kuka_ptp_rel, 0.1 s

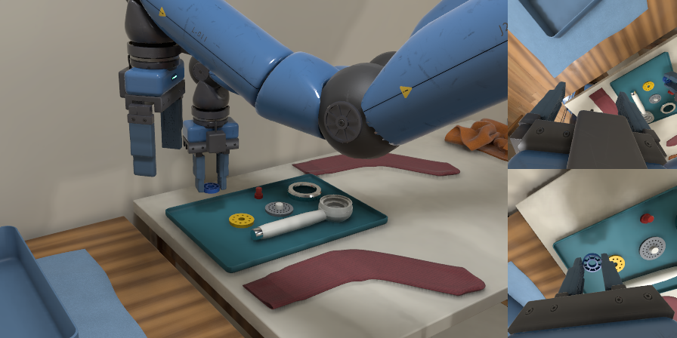R joints 11 34 61 0 -95 -132, 625 -318 73, 0 0 -100, -85 -52 0, 33. L joints -25 47 69 0 -115 25, 617 -34 242, 0 0 -100, 0 -100 0, 94. Torso joints 702. Base. Camera 330 703 547, 19 -90 -39, -98 -21 2

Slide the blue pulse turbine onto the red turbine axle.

R: PTP_REL {A1 2.19, A2 -1.67, A3 2.82, A4 -0.01, A5 -1.06, A6 -2.79}
R: GRIP(22.5)
L: PTP_REL {A1 0.05, A2 -0.02, A3 0.04, A4 0.03, A5 -0.01, A6 -0.04}
